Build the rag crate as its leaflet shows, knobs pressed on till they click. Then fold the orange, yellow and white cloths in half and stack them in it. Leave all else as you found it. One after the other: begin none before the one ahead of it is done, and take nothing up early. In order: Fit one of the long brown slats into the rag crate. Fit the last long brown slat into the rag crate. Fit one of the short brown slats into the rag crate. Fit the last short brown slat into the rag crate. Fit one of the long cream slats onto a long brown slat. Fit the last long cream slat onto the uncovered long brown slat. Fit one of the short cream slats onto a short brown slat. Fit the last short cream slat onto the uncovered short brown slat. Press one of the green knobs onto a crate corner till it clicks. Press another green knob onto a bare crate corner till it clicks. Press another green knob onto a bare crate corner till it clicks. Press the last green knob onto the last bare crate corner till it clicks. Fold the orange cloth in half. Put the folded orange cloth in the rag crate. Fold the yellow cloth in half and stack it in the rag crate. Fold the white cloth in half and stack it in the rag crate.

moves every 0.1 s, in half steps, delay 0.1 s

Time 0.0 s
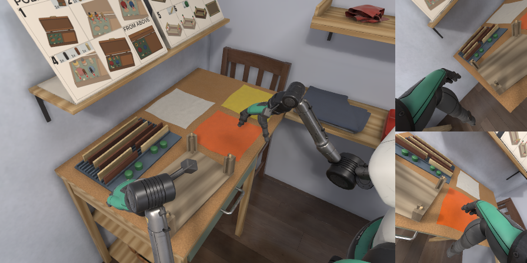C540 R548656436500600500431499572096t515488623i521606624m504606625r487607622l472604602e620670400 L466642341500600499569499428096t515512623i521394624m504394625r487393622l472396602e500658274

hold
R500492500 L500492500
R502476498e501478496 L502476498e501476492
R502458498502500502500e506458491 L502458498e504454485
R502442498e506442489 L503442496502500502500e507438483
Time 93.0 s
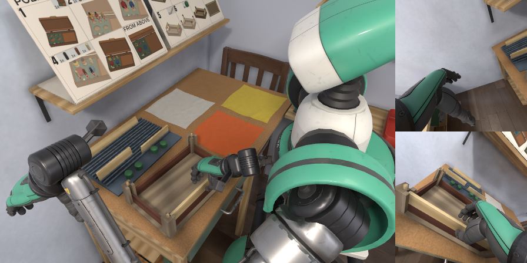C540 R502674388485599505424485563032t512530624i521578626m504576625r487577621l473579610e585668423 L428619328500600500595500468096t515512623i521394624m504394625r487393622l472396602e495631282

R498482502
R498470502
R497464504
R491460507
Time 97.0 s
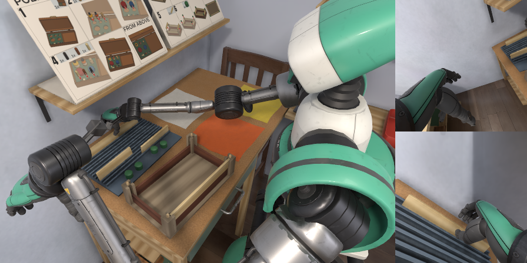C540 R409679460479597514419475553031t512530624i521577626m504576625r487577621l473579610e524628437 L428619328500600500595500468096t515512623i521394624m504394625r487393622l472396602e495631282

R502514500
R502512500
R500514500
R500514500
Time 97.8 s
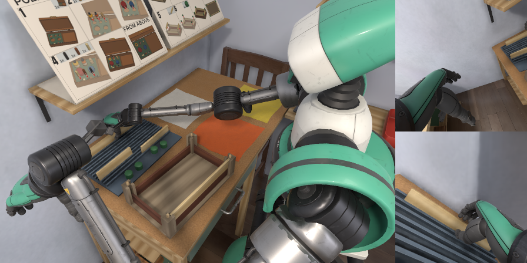C540 R409684460479597514419475554031t512530624i521577626m504576625r487577621l473579610e523628435 L428619328500600500595500468096t515512623i521394624m504394625r487393622l472396602e495631282

R500502500
hold
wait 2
Rt501509500i501493501m500494502
Ri502494501
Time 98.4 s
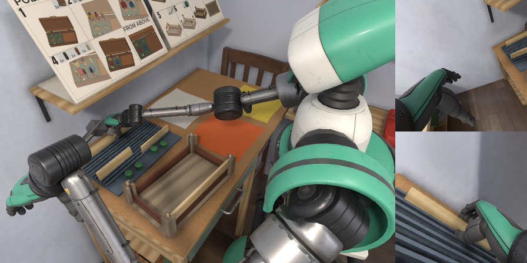C540 R409685460479597514419475553031t512531624i521577626m504576625r487577621l473579610e523627435 L428619328500600500595500468096t515512623i521394624m504394625r487393622l472396602e495631282

Ri501494501m500494502
Ri500492500m500492500
Ri499491499m500491499
Ri499490499m500491499
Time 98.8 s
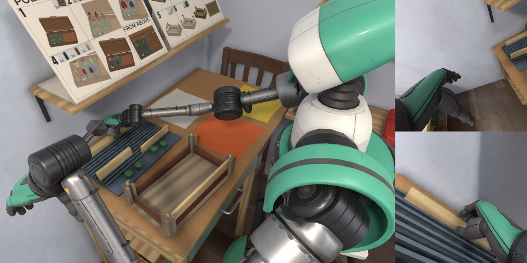C540 R409685460479597514419475553013t513539624i522567627m504567627r487577621l473579610e523627435 L428619328500600500595500468096t515512623i521394624m504394625r487393622l472396602e495631282

Ri499490498m500492498
Ri500490498
Rt501504498i500488496m500493498
Ri499488495m500492498
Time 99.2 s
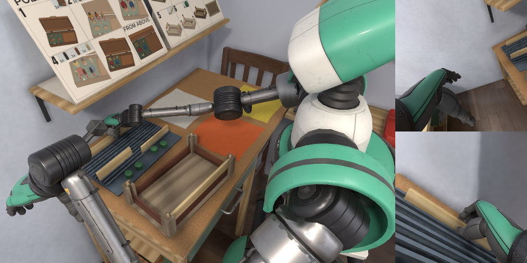C540 R409685460479597514419475553006t512537625i521557625m504558625r487577621l473579610e523627435 L428619328500600500595500468096t515512623i521394624m504394625r487393622l472396602e495631282

Ri499488495m501493498
Rt502512496i498488494
Rt503517495i499489495m501499499
R500496500t504523493i499490496m500503500
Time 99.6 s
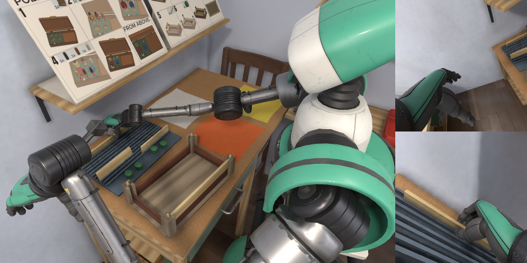C540 R409685460479597514419475554004t513534625i520552623m505553624r487577621l473579610e523627435 L428619328500600500595500468096t515512623i521394624m504394625r487393622l472396602e495631282

R500492500
R500486500
R500482500t501506499i499492497m499502501
R500476500t501508498i499488495m498501501
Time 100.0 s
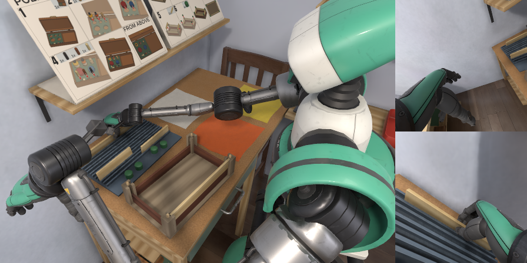C540 R409683460479597514419475554004t513537625i521555625m504557625r487577621l473579610e523628436 L428619328500600500595500468096t515512623i521394624m504394625r487393622l472396602e495631282

R502472498t501510497
R509472493t502512496i499488494m500499500
R518474489t502513496
R525478486t503514496i499488495
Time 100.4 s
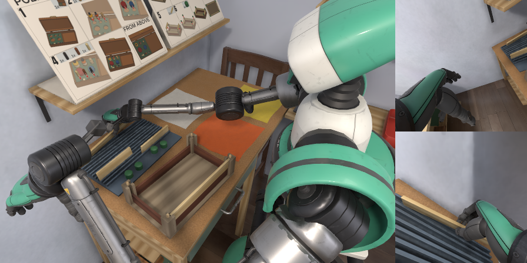C540 R410678459479597514420475554005t512535625i520552624m503557626r487577621l473579610e526632439 L428619328500600500595500468096t515512623i521394624m504394625r487393622l472396602e495631282

R525480484
R525480484t505507498i501497499m501498498
R523482483t506511497i501496499m501497498
R520486487t507512496i501495497m501496497
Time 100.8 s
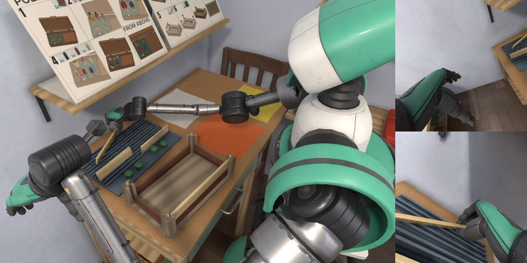C540 R415674456478597514420474554005t511535625i521551624m504558625r487577621l473579610e531638442 L428619328500600500595500468096t515512623i521394624m504394625r487393622l472396602e495631282

R516488488t507515496i500492497m501495498
R511490492t507517494i499490495m500495498
R507492493t507520494i498488495m500495499
hold
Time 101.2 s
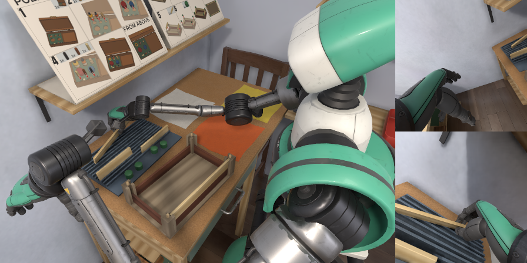C540 R418671454479597514420474554004t514536625i523552624m505557625r487577621l473579610e534639443 L428619328500600500595500468096t515512623i521394624m504394625r487393622l472396602e495631282

hold
hold
Rt502503499i498496498m499500500
R502498500t503506498i498493497m498500499
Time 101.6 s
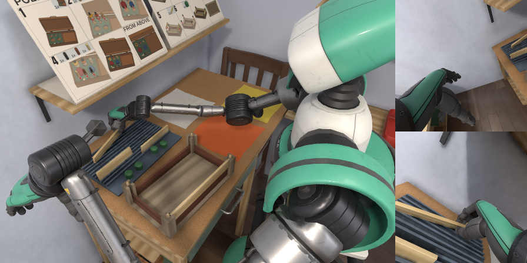C540 R418671454479597514419475554004t514537625i523553624m505557626r487577621l473579610e534640443 L428619328500600500595500468096t515512623i521394624m504394625r487393622l472396602e495631282

R504496499498500498500i498491496m498499499
R507496497496500497500i498489495
R509494493494502497500t504510497i498488494m500498499
R514494490495504495500t505513496m502498499
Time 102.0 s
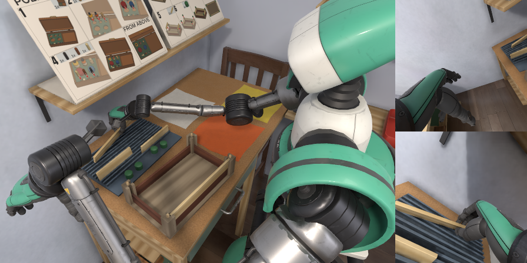C540 R419671453480597512419476554005t513534625i521551624m503557625r487577621l473579610e534640443 L428619328500600500595500468096t515512623i521394624m504394625r487393622l472396602e495631282

R518490487493506495500
R521488485489506492500e503498507
R527484482487508490500e502494514
R529482480485510490500e501490516
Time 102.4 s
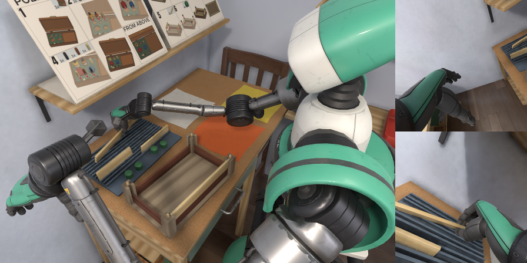C540 R423669450485599507421483558005t513534625i520551623m504556624r487577621l473579610e534640444 L428619328500600500595500468096t515512623i521394624m504394625r487393622l472396602e495631282

R536482477484510487500e502494512
R539480474482512487500e502494512
R545478469482512485500e504494515
R548476465484512487500e506500511
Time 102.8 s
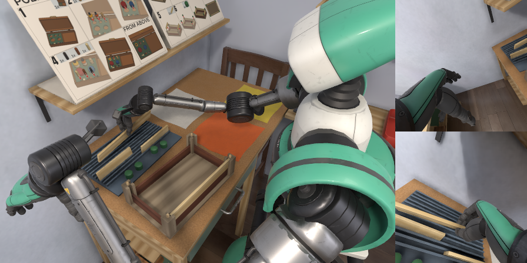C540 R431666445493600497425497566005t513534625i520551623m505556624r487577621l473579610e535639447 L428619328500600500595500468096t515512623i521394624m504394625r487393622l472396602e495631282

R553474462489512492500
R557476460495510495500
R559474459498510498500
R560476455500510498500
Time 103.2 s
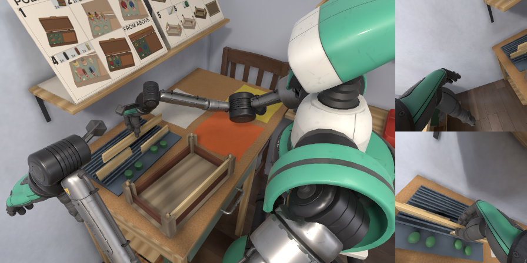C540 R442661437497599491430504571005t513534625i520551623m505556624r487577621l473579610e539642448 L428619328500600500595500468096t515512623i521394624m504394625r487393622l472396602e495631282

R560480453500510498500
R560484453500508498500
R560492455
R556496456498504500500
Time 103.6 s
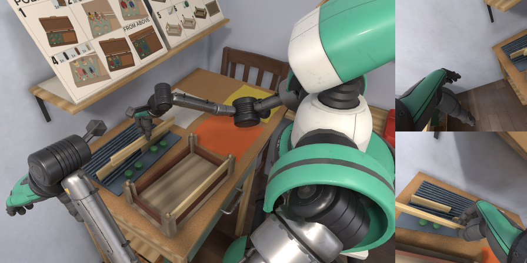C540 R454657428496600491435504576005t513534625i520551623m505556624r487577621l473579610e543647446 L428619328500600500595500468096t515512623i521394624m504394625r487393622l472396602e495631282

R551500462e519516497
R546502465500502498500
R539506472
R530508476
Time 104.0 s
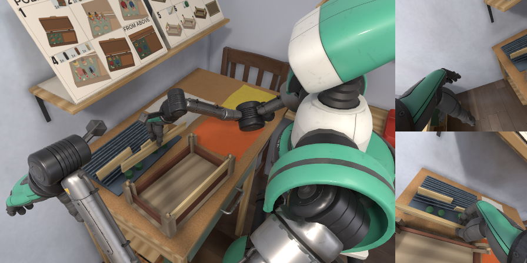C540 R464657420496600491436504577005t513534625i520551623m505556624r487577621l473579610e546650445 L428619328500600500595500468096t515512623i521394624m504394625r487393622l472396602e495630282

R516512486
R507516495
R502516500
R500510500
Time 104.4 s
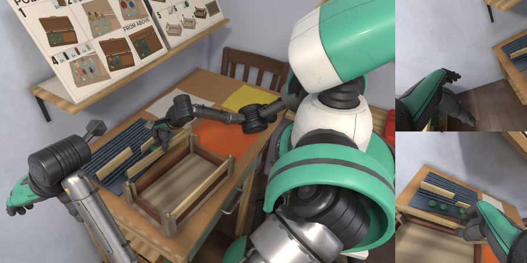C540 R467660418496600491436505577005t513534625i520551623m505556624r487577621l473579610e548651445 L428619328500600500595500468096t515512623i521394624m504394625r487393622l472396602e495631282

R500506500
hold
hold
hold
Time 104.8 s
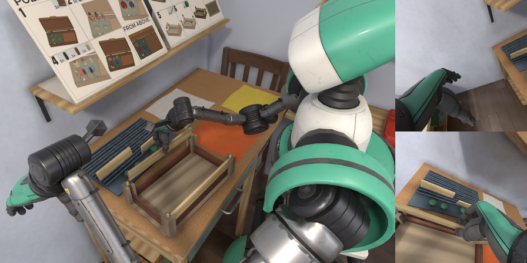C540 R467661418497600491436505577005t513534625i520551623m505556624r487577621l473579610e549652445 L428619328500600500595500468096t515512623i521394624m504394625r487393622l472396602e495630282

R500500500498500500500
R500500500496500497500
R498500502497500495500
R498500502497500495500
R498502502497500493500
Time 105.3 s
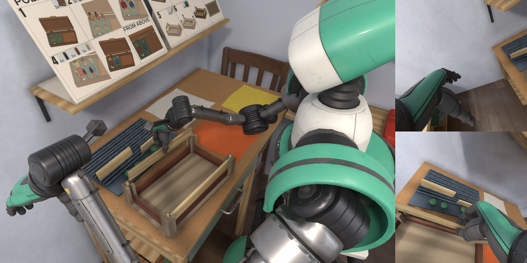C540 R467662418499599489436508576005t513534625i520551623m505556624r487577621l473579610e548652445 L428619328500600500595500468096t515512623i521394624m504394625r487393622l472396602e495630282

R498502502495500493500
R498502502495500493500
R498502502495500495500
R498502502497500495500
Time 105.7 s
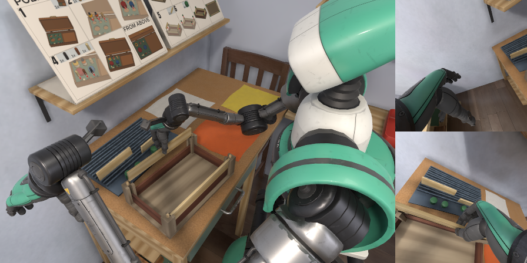C540 R467662418504599485436514576005t513534625i520551623m505556624r487577621l473579610e547651444 L428619328500600500595500468096t515512623i521394624m504394625r487393622l472396602e495630282

hold
R500500500498500498500
hold
hold
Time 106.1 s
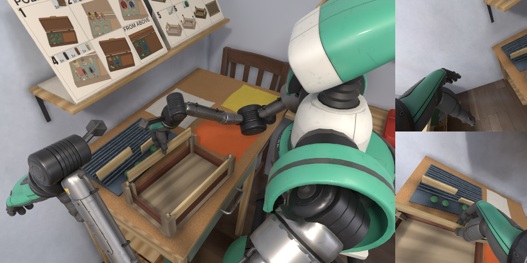C540 R466663418505599484437516576005t513534625i520551623m505556624r487577621l473579610e546651443 L428619328500600500595500468096t515512623i521394624m504394625r487393622l472396602e495630282

hold
R500500500500498500500
R500502500500498498500
hold
R500500500
hold
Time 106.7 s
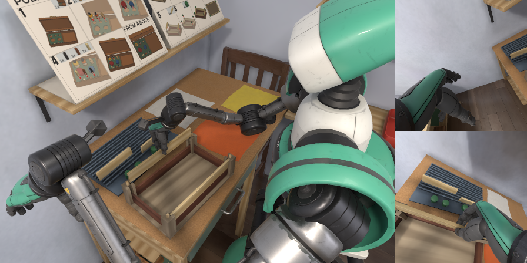C540 R466663418507598484436516575005t513534625i520551623m505556624r487577621l473579610e546651443 L428619328500600500595500468096t515512623i521394624m504394625r487393622l472396602e495630282

hold
R500500500
R502504500
R502506500
R500508500
R500508500
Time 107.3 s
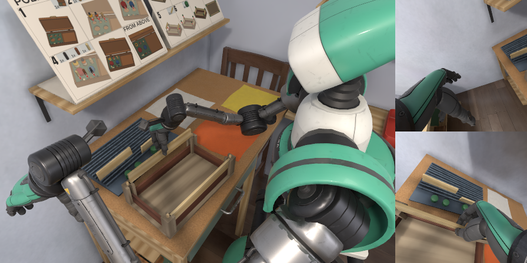C540 R466664418507598484436516575005t513534625i520551623m505556624r487577621l473579610e547651443 L428619328500600500595500468096t515512623i521394624m504394625r487393622l472396602e495630282

R500510500
R500512500
R500514500
R502516500
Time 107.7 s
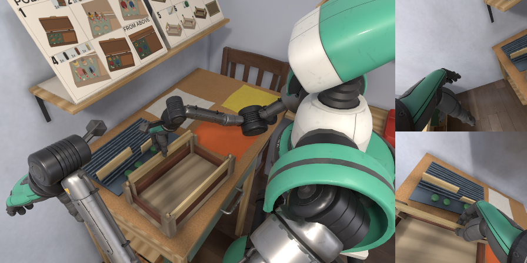C540 R466667418506598484436516575005t513534625i520551623m505556624r487577621l473579610e548652443 L428619328500600500595500468096t515512623i521394624m504394625r487393622l472396602e495630282

R502516500
R502516500
R500516500
R500516500
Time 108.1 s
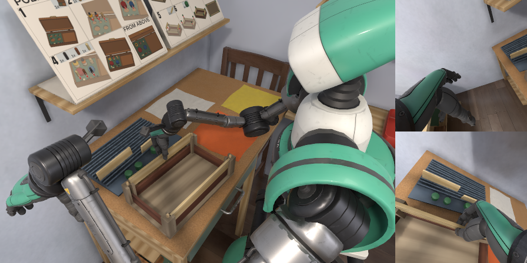C540 R467670418507598484436516575005t513534625i520551623m505556624r487577621l473579610e549653443 L428619328500600500595500468096t515512623i521394624m504394625r487393622l472396602e495630282

R500514500
R500512500
R500510500
R502508500
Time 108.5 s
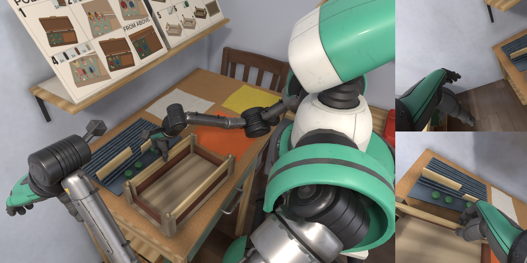C540 R466673418507598484436516575005t513534625i520551623m505556624r487577621l473579610e550654443 L428619328500600500595500468096t515512623i521394624m504394625r487393622l472396602e495630282

R502506500
hold
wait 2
R500500500t501503500i501499500m500501501
Rt500501500i500499500m500499500
